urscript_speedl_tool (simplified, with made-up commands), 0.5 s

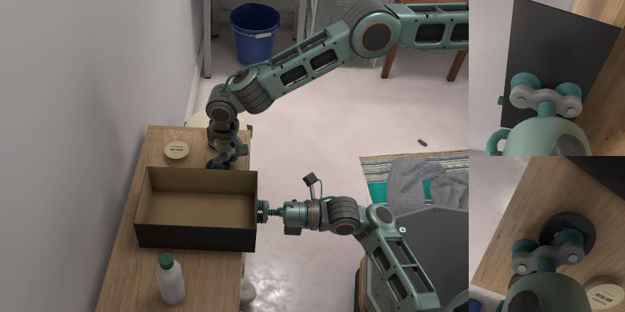R -25 849 735, -1 100 -2, -73 -2 -68, 0. L 48 825 569, -100 -1 5, -1 100 0, 0. Camera 1419, 0 75 66, 100 0 0

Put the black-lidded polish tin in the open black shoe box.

right: speedl(in_tool([0.037, 0.003, -0.203, 0.01, 0.00, -0.01]), a=5)
right: rq_move(255)
left: speedl(in_tool([0.009, 0.000, -0.130, 0.00, 0.02, 0.00]), a=5)
left: rq_move(255)
